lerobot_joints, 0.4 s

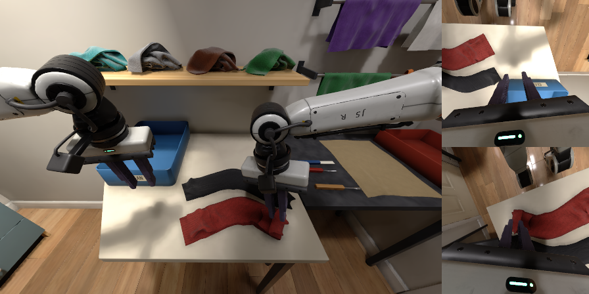R joints 117 26 -114 112 -67 87 -74, 354 -148 78, -13 -25 -96, 46 84 -28, 15. L joints 113 52 -96 121 -81 92 -102, 408 206 141, 16 3 -99, -16 99 0, 36. Torso joints 270. Base. Head 0 38. Camera 157 0 452, 79 0 -61, 0 -100 0
{"right_j1.pos": 116.7, "right_j2.pos": 26.2, "right_j3.pos": -113.7, "right_j4.pos": 112.4, "right_j5.pos": -67.0, "right_j6.pos": 86.9, "right_j7.pos": -74.2, "right_grip.pos": 12, "left_j1.pos": 112.7, "left_j2.pos": 51.5, "left_j3.pos": -95.6, "left_j4.pos": 121.1, "left_j5.pos": -81.1, "left_j6.pos": 91.5, "left_j7.pos": -101.7, "left_grip.pos": 28, "t1.pos": 269.7, "forward.pos": 0.0, "left.pos": 0.0, "turn_left.pos": 0.0, "pan.pos": -0.1, "tilt.pos": 37.8}

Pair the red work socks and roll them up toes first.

{"right_j1.pos": 119.1, "right_j2.pos": 42.8, "right_j3.pos": -112.8, "right_j4.pos": 125.6, "right_j5.pos": -73.1, "right_j6.pos": 79.2, "right_j7.pos": -74.7, "right_grip.pos": 12, "left_j1.pos": 112.7, "left_j2.pos": 51.5, "left_j3.pos": -95.6, "left_j4.pos": 121.1, "left_j5.pos": -81.1, "left_j6.pos": 91.6, "left_j7.pos": -101.6, "left_grip.pos": 28, "t1.pos": 269.7, "forward.pos": 0.0, "left.pos": 0.0, "turn_left.pos": 0.0, "pan.pos": -0.1, "tilt.pos": 37.8}
